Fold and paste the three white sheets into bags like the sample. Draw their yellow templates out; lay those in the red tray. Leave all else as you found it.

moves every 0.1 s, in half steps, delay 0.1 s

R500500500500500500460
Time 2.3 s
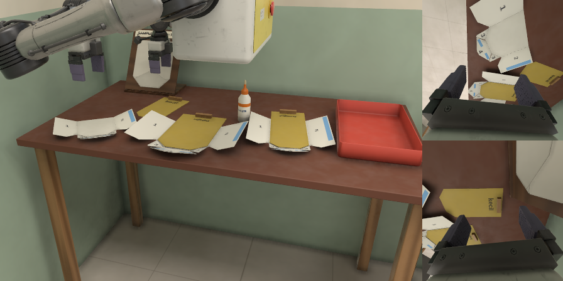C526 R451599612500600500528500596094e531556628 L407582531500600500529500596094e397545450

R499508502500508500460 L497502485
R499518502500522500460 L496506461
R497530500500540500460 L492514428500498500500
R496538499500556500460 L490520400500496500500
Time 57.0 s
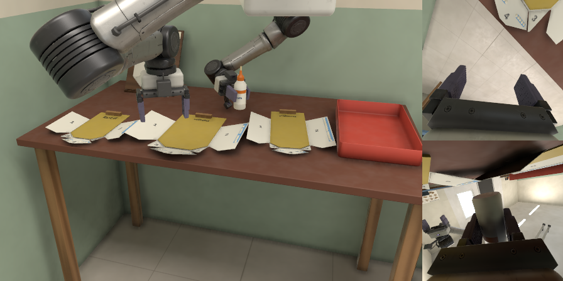C526 R527608557546521414588500547041e571550596 L471590465500600500597500522094e452534386

hold
hold
hold
R500520497e488502508
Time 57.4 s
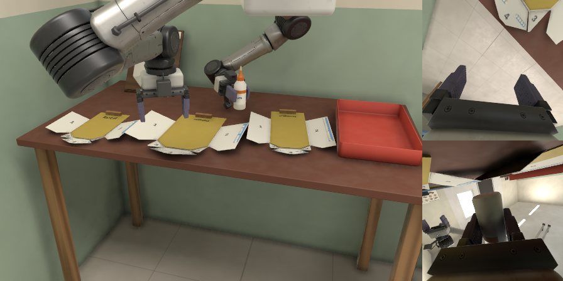C526 R526608557547521414588500548041e572551593 L471590465500600500597500522094e452533386

R500540497501500498500e476504514
R500546500e469506516
R500542500e471504513
R502530501e479504506
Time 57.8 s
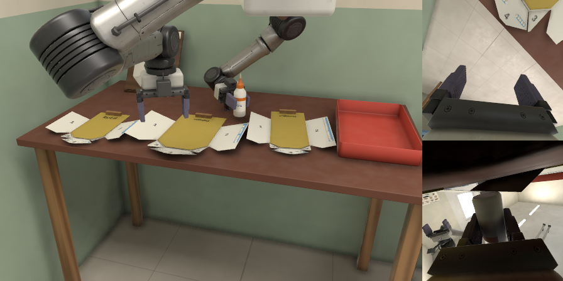C526 R526615556547521414588500548041e567552595 L471590465500600500597500522094e452534386

R500518500500500500531
R500510500
hold
hold
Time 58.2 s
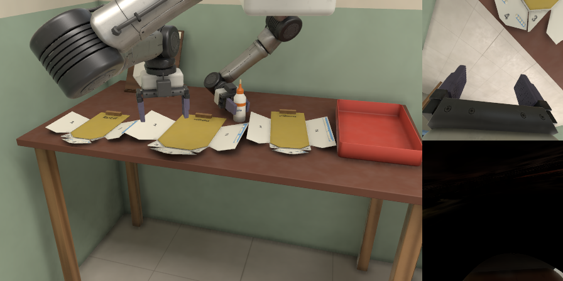C526 R526619556547520414588500548045e564553596 L471590465500600500597500522094e452533386

hold
hold
hold
hold
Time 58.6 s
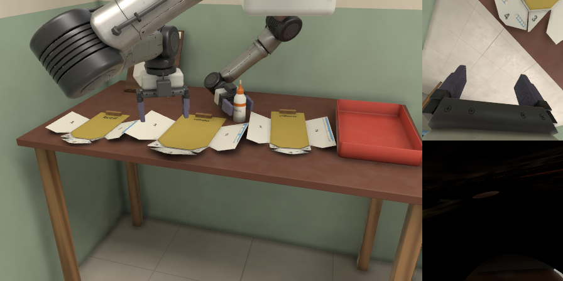C526 R527619556547521414588500548072e564553596 L471590465500600500597500522094e452533386

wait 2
R494480513e499482520 L495502512500492500500
R485456527502500501494e492460548 L491502524500480503500
R476428548502500507500e494440560 L488502537501468506500
R474410556500500513500 L487504541501458506500
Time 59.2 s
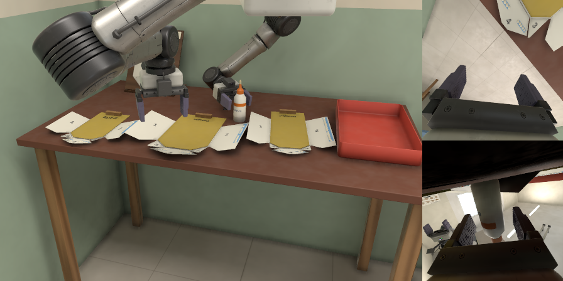C526 R525615558547521414588500548072e564550600 L470590467499600500596501529094e452535388

R478398552499500523500 L486504538501452506500
R478396539498500530494 L486504535501452506500
R458408507501500537500 L485504537502452507500
R434428473502498541494 L485504537502452507500
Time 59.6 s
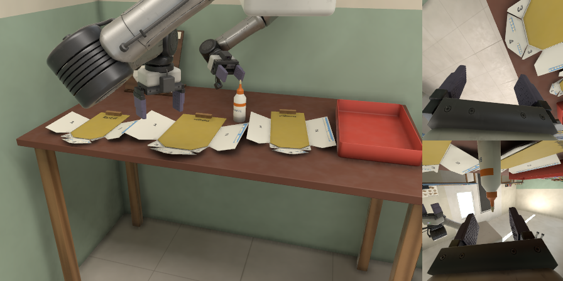C526 R519592569542530414586515548060e566533611 L467591476495600499579505561094e453540395

R417456444503496547500 L484504538502454507500
R410478430503496552494 L484506541502460507500
R411492426505494554500 L488506537503476505500
R412498424506492555494e463564472 L492506525
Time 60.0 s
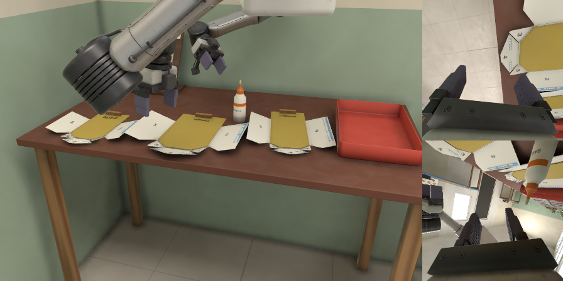C526 R504584559533543416577539551048e564534612 L464592484491600499558507581094e455546403

R412500424508490556500 L494504510
R412500424509490557494
R411498426511488556500
R409498424512488551494
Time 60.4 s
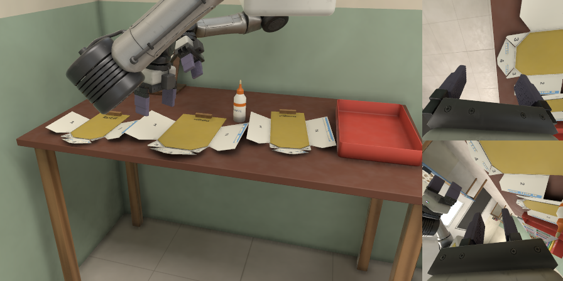C526 R484584542516560422548564560036e555547606 L463593487490599499555506583094e456547406

R411500426511488546500
R417504431509490539494e429558451
R440510447506494524500
R464514468504498511494
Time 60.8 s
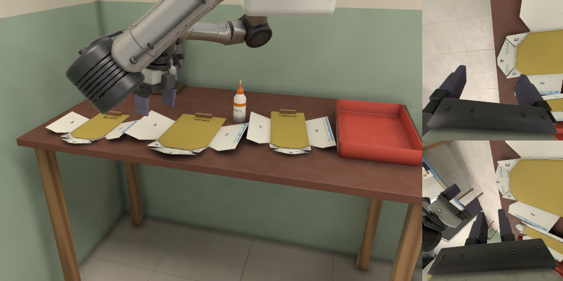C526 R468584528504568427524570567024e540559598 L463593487489599499555506583094e456547406

R486510488
R497504497499500502495
R500500500500500500500
hold
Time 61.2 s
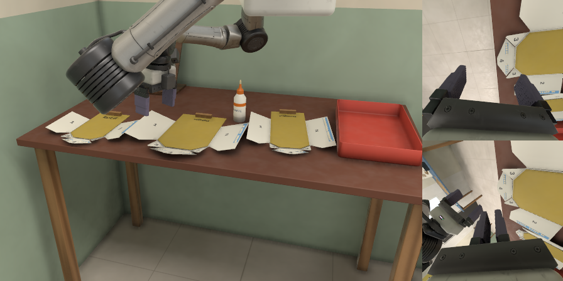C526 R464586524502569428520571568012e535563594 L463593487490599499555506583094e456547406

hold
B501500499
B508499493
B520495482
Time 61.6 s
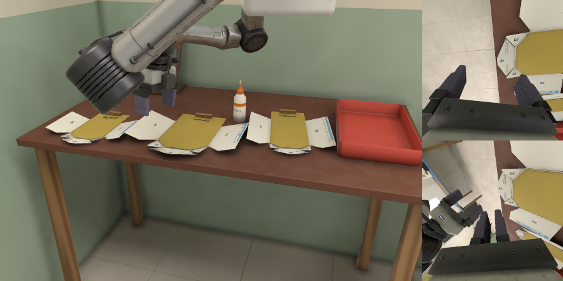C526 R464586524501570428520570568012e535563594 L463593487490599499555506583094e455547406

B535490469
B548488459
B556488452
B559489450
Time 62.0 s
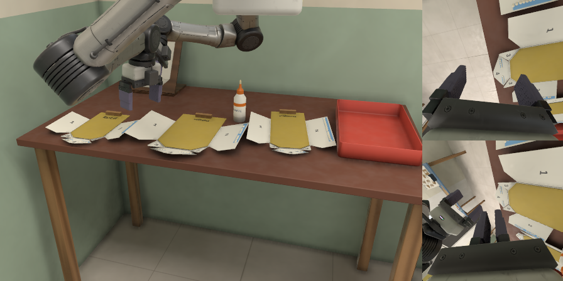C526 R455586534496570428525570567012e532563598 L451593497490599500561506579094e437547417

B558492451
B552495456
B541497464
B527498476
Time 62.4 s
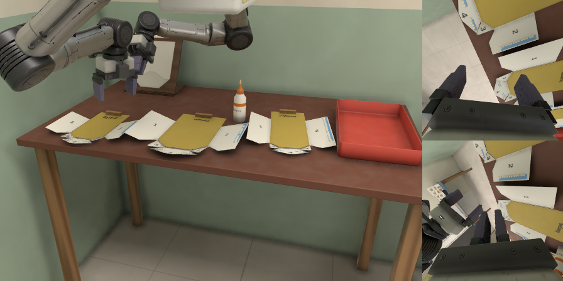C526 R437585552485570430535570562012e525563603 L428593516489599502573506568094e405547437

B512499489
hold
hold
hold
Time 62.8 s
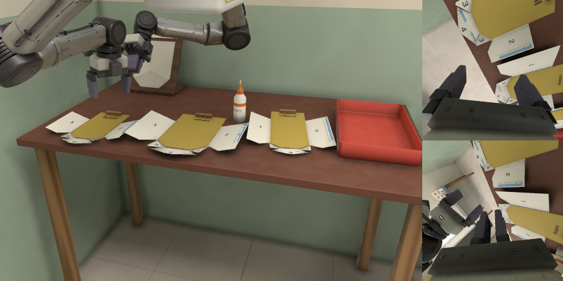C526 R435585556483570430537570561012e523563604 L424593520490599502575506566094e396547444

L499500502
hold
hold
hold
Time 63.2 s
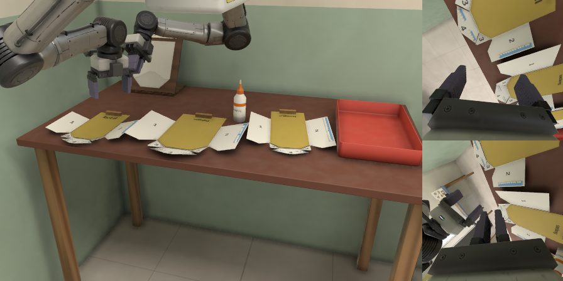C526 R435586555483570430537570561012e523563604 L425593519490599502575506566094e397547444

R500508500e500508500 L500508500e500508500
R500522500e500522500 L500520500e500522500
R500536500e500536500 L500536500e500536500
R500548500e501544498 L500548500e503544500
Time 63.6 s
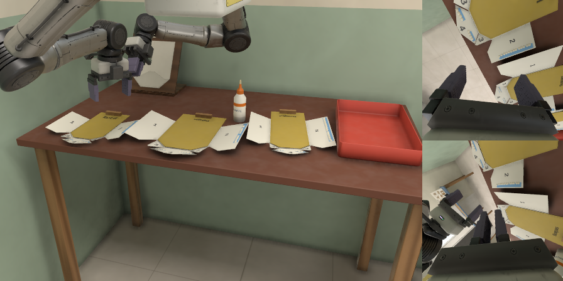C526 R435588555483570430537570561012e523565604 L425595519490599502575506566094e397549443

R500554500e503546497 L500556500e504548498
R500550500e501544498 L500550500e501546498
R500544500e500542500 L500544500e500542500
R500538500e499540502 L500538500e499540502
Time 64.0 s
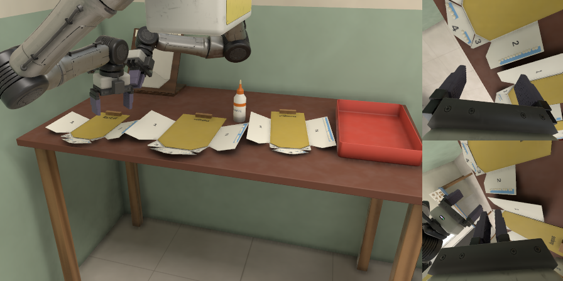C526 R435599555483570430537570561012e523574603 L425607519490599502575506566094e397559443

R500540500e500542500 L500540500e500542500
R500542500e500542500 L500540500e500542500
R500538500e500542500 L500538500e499540502
R500526500e499538504 L500526500e496534502
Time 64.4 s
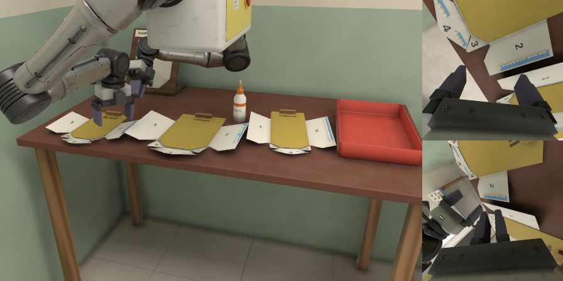C526 R435608555483570430537570561012e523583603 L425616519490599502575506566094e397568443

hold
hold
R500500500
hold
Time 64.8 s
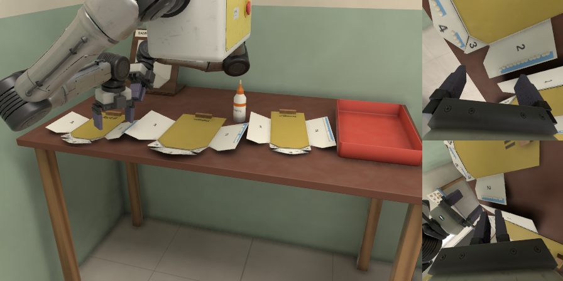C526 R435610555483570430537570561012e523587604 L425617519490599502575506566094e397572444

hold
R480502499506492508500
R454504498513480516500
R432504498522466526500
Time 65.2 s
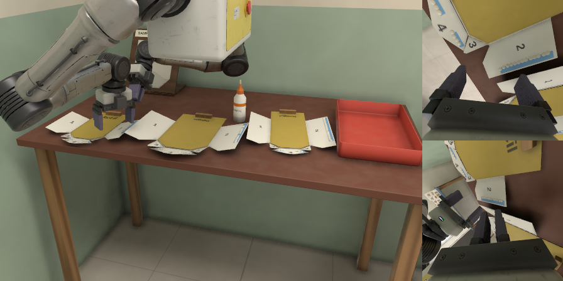C526 R433611555483571432532570564012e521588604 L425618519490599502575506566094e397572444

R420506499529456534500 L496500502500498500500
R422506500532448537500 L489502517502488501500
R428506499533444535500 L477502533505476504500
R432504501534442534500 L465502551508460506500
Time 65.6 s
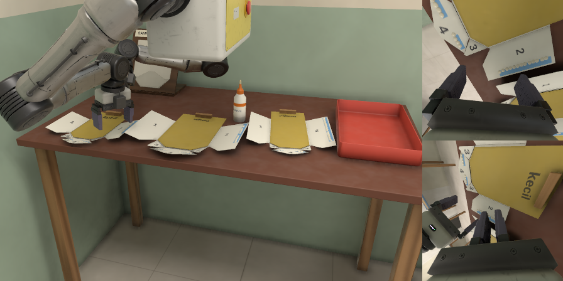C526 R419612554485579440498560580012e503589605 L424618521489599502573506568094e397572444

R435504500533440533500 L457500563512444507500
R439504501531438528500 L454502568515440507500
R439506501531436526500 L456504565515446507500
R440506500530434523500 L466510550509464505500
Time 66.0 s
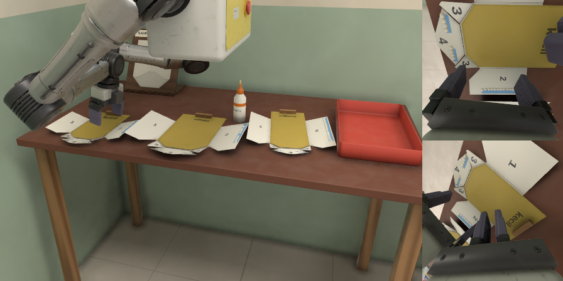C526 R404613555490589456445531577012e485586606 L414618535483598505539502592094e401575452

R440504500529432522500 L479512532505484504500
R440504500529432519500 L491510514
R439504498528432516500 L497504503
R436504499528430513500 L498500499500500500500
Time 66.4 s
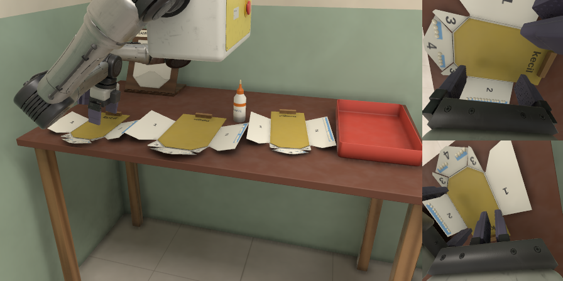C526 R392614555493595470414510550012e468580605 L411620541480598506528500596094e403577458

R435502500526430509500
R431504502526430506500
R426506501523430504500
R422510497522434502500
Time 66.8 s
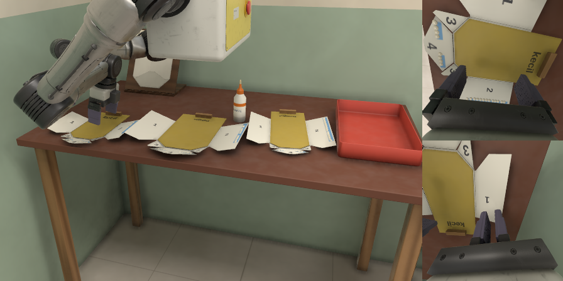C526 R376615555498599489400498495012e451572600 L410620540480598506528500596094e403577458

R422516497518442500500
R444522498513462500500
R472526500506482499500 L500502500
R492520501503494500500 Le494496501
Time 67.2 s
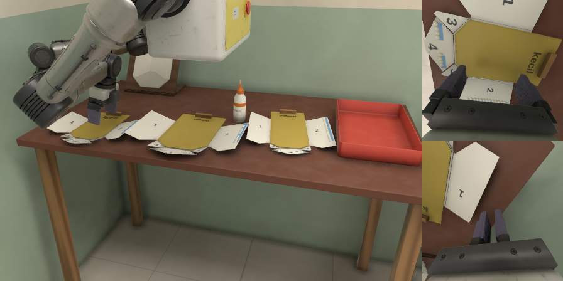C526 R363619554500600500408500461012e436565590 L410620540480598506528500596094e403577458

hold
R500500500
hold
hold
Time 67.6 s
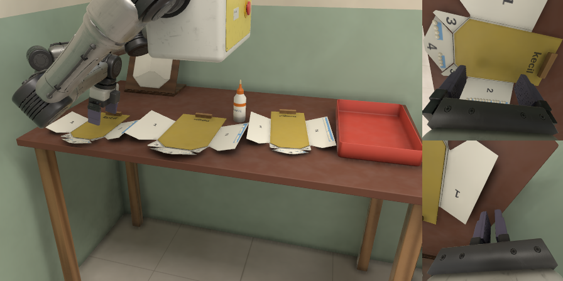C526 R362620554500600501409501459012e435565588 L410620540480598506528500596094e403576458

hold
hold
R501500498 L501500498
hold
hold
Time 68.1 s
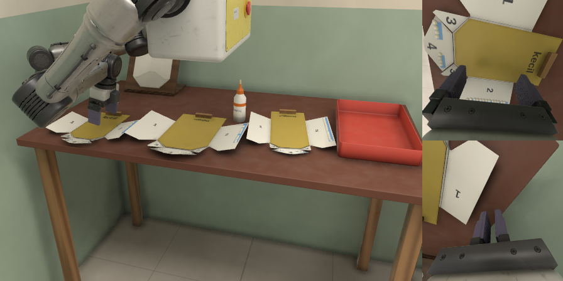C526 R362620554500600501409501459012e436565589 L410620540480598506528500596094e403576458

hold
hold
R506522502499500502500 L505526504500498500500
R509544505497498500500 L509552505
R510552503 L510554503500498500500
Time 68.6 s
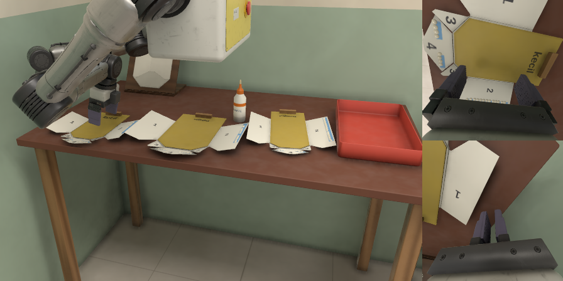C526 R362622554500600500409500459012e436566589 L410622540480598506528500596094e403577458

R506544499 L504538501
R505526497 L497520500
R512502495
R522472495500490500500
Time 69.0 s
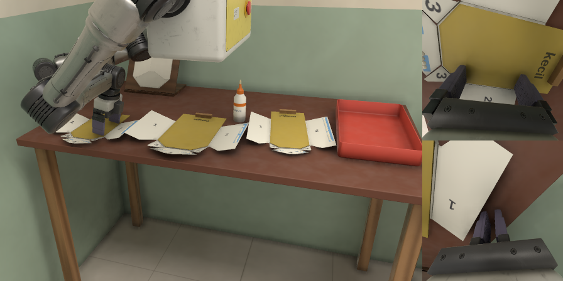C526 R364631554500600500409500459012e438569587 L412630541480598506527500596094e406580458

R528448492500478500540
R539444491500458500540
R549452488500440500540
R558466486500430500540
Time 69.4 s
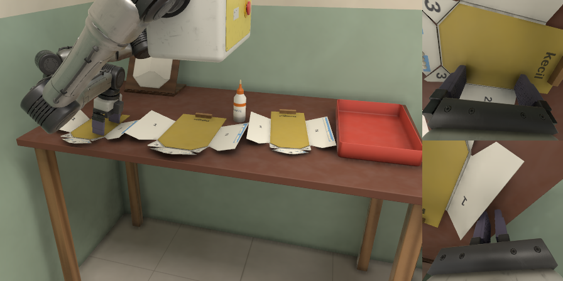C526 R370622553500600500417500445014e440568593 L412630541481598506527500596094e406580458

R568482481498428499540
R572508479495428491537
R569532480493432481500
R562550484491458474500
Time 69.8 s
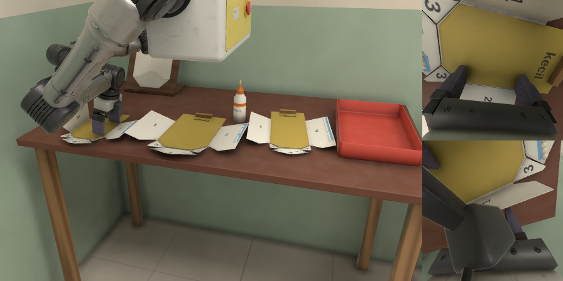C526 R383618549502600498455499411049e445566601 L412630541481598506527500596094e406580458

R550550487489484473500
R528536492493498481500
R510522498
R500516500
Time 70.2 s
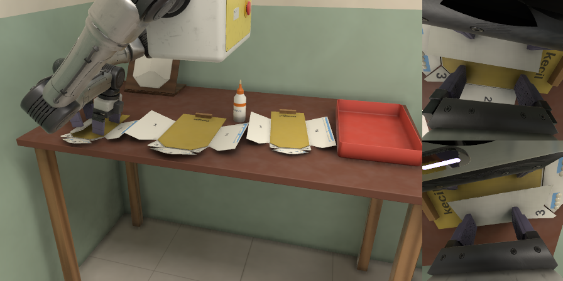C526 R393628546519598494473499404070e447570600 L412630541481598506527500596094e406580458

R499518502 L498504499500500500500
R499514502 L505470497499500494500
R496512502500500500500 L519434493497500487500e483482502
R486512504 L557434485492500478500e495492503
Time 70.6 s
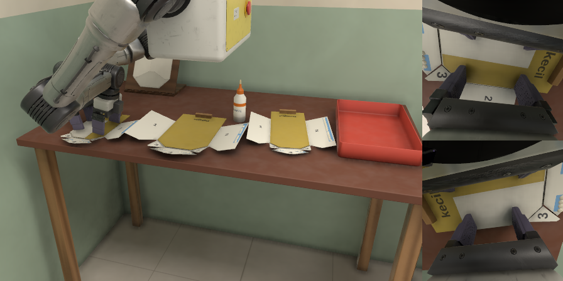C526 R394629546520598494473500404070e447570599 L413628541483598505527500596094e406580458

R472512508 L590464473490500471500e517516498
R467512512 L589492475492500478500e525526495
R463512513500500500460 L557508482498500490500e519520495
R460512514500500500460 L524508494500500497500e510510498
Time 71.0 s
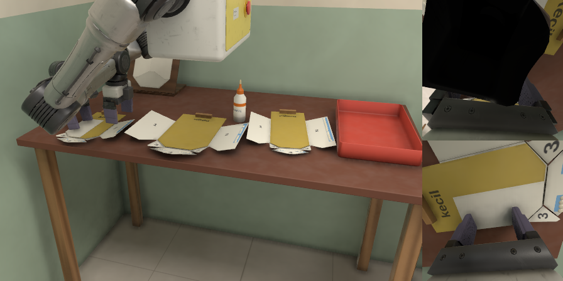C526 R389629547520598494473500404070e445569597 L427619537499600500527500596094e407581458

R464512512500500500460
R479510506
L501500498
R502512501500502500460
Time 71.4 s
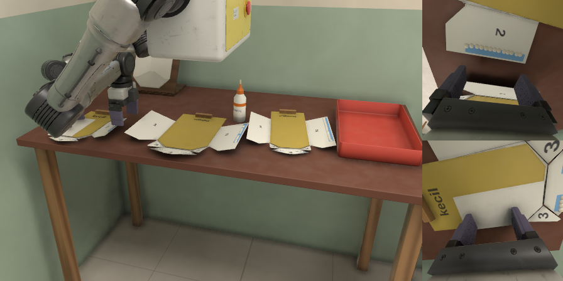C526 R382629549520598494473500404068e441568594 L430620536500600500527500596094e409582457

R503512500500502500460
R504512498498500499468
hold
hold
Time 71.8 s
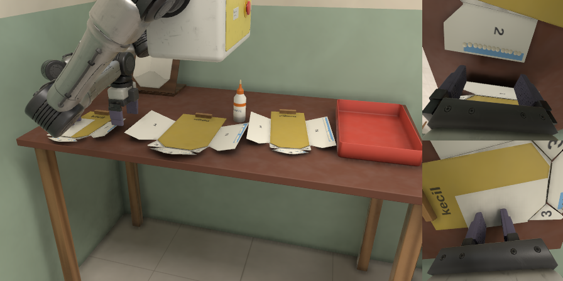C526 R381629550519598494473500404026e441567594 L430620536500600500527500596094e409582457

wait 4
L503502497
hold
hold
L501500496
hold
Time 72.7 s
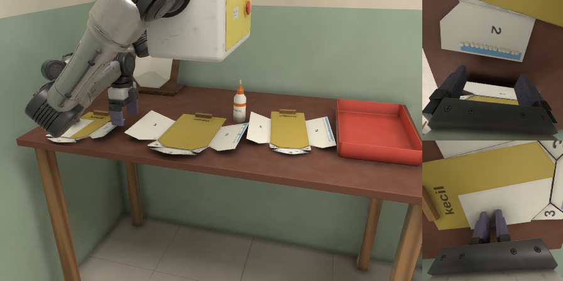C526 R381629550519598494473500404014e441568594 L430620536500600500527500596094e409582457

hold
L498522493
L495544488498500499500
L495554488
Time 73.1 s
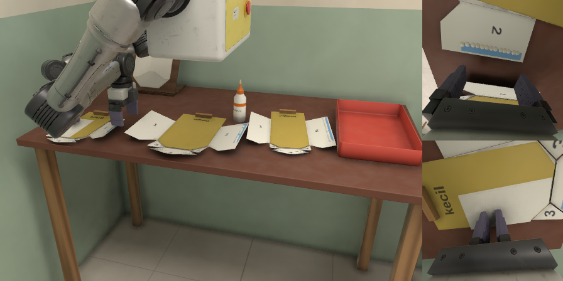C526 R381629550519598494473500404014e441568594 L430621535500600500527500596094e409583456

L497548495
L493530499
L487506503
L481472505
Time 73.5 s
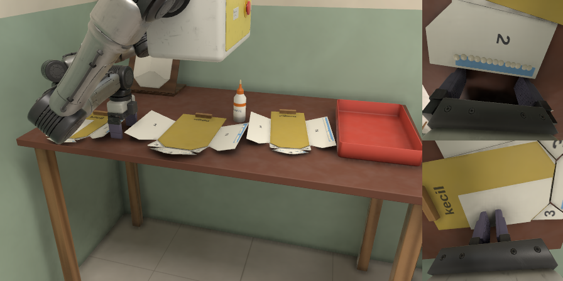C526 R381629550519598494473500404014e441568594 L429630534500600500527500596094e411585454

L475446505
L464440509e470470511
L454452511e470468511
L446466515e474470512
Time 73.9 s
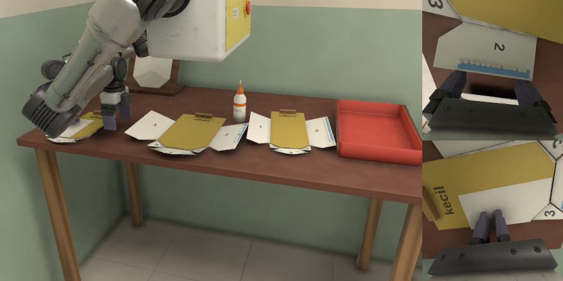C526 R381629550519598494473500404014e441568594 L423622536500600500527500596094e407581456

L439484517500500503500
L436510517502500510500
L439534514506500518500
L447552510507500526500
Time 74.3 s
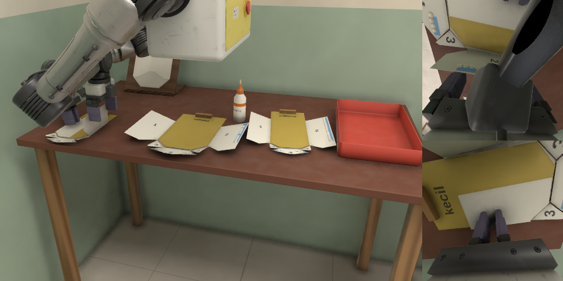C526 R381629550519598494473500404014e441567594 L410618540497600501527500596094e403576458

L455552510507500529500
L475540505505500519500
L492530501502500507460
L501520498502500501460
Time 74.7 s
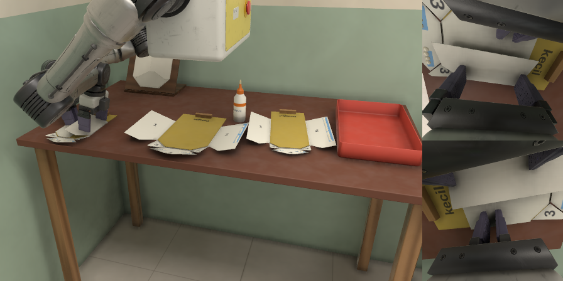C526 R381629550519598494473499404014e441567594 L401628542480598505526501596094e403577458

L504512498500500500460
hold
hold
L504512495500500500460
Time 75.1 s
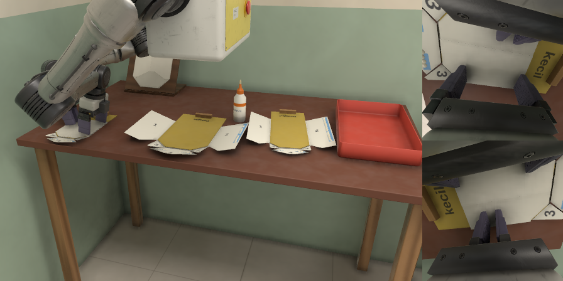C526 R381629550519598494473500404014e441567594 L400629542480598505526500596093e404577458

L504512495500500500460
L505512497500500500460
L505512497500500500460
L504512495500500500460
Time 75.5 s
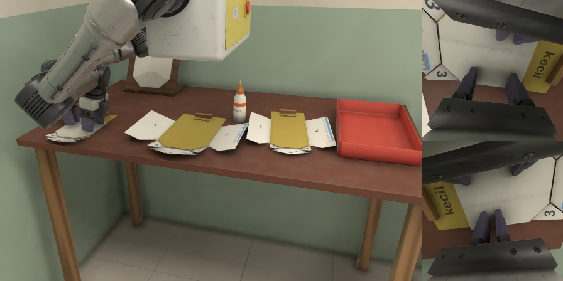C526 R381629550519598494473499404014e441567594 L400629542480598505527500596053e404577458

hold
hold
hold
hold
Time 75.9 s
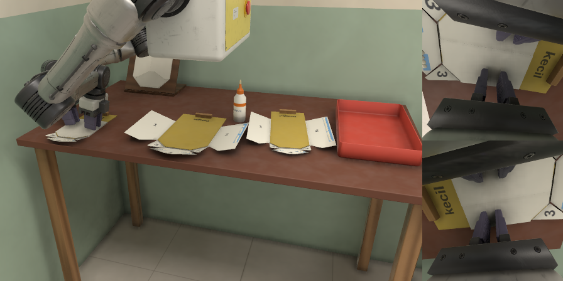C526 R381629550519598494473499404014e441567594 L400629542481598505527500596017e404577458

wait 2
L505506497500502500509
L506482490498510499500e484488492
L509458476495522496500e471476478
L508456452494540492500
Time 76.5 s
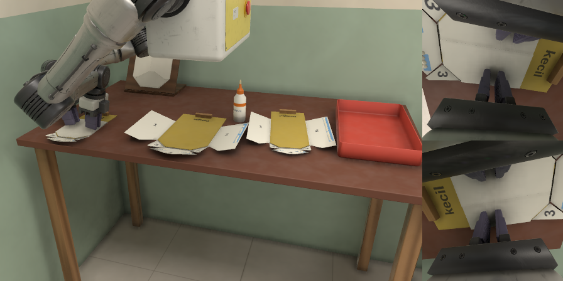C526 R381629550519598494473499404014e441568594 L401628541481598505529500596016e403576457

L512476429490556487500
L514494418489564485500
L514498418489566485500
L515500416489562485500
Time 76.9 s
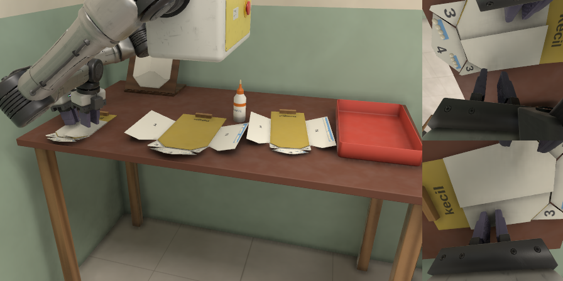C526 R381629550519598494473499404014e441568594 L403622529490599505562502579023e396571446

L512504417490554487500
L511510434492534491500e488482451
L508512460
L504508483498502499500
